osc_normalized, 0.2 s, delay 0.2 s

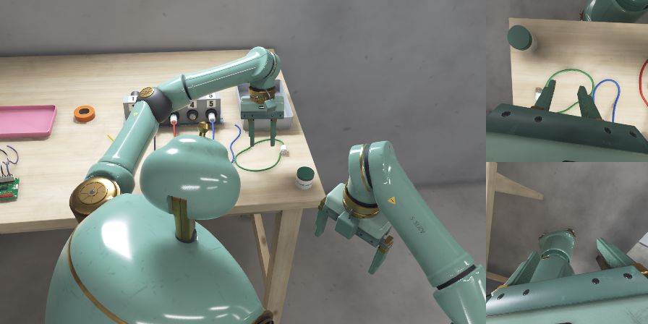R 392 -211 193, -1 0 -100, 0 -100 0, 110. L 615 178 77, -15 -23 -96, -65 76 -8, 43. Camera -149 -400 908, 55 47 -69, 68 -74 5

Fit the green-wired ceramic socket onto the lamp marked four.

[-0.005, -0.002, -0.020, 0.003, -0.007, 0.000, -1.00, 0.003, 0.000, -0.006, 0.000, 0.000, 0.000, 0.22]
